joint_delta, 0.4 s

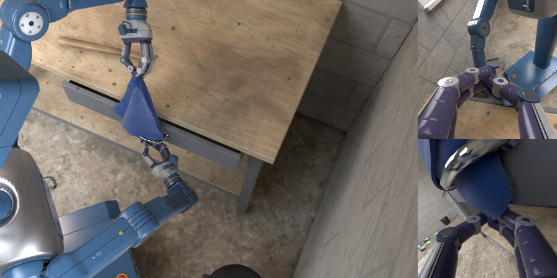R joints 73 -22 43 95 -79 -34, 483 223 730, -20 98 0, 87 17 -45, 0, tips 0 -7 146, 12 5 147, -12 8 148. L joints 145 33 73 22 -103 -61, 501 276 1102, -30 -81 -50, -76 52 -39, 0, tips 0 4 142, 12 -1 143, -12 -9 146. Torso joints 648. Camera 404 -500 2424, 15 36 -92, 94 -35 1

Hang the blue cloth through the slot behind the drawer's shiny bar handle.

R494505506510517472500t500528483i500480489m500477488 L499503531494529487500t500484490i500510495m500518492
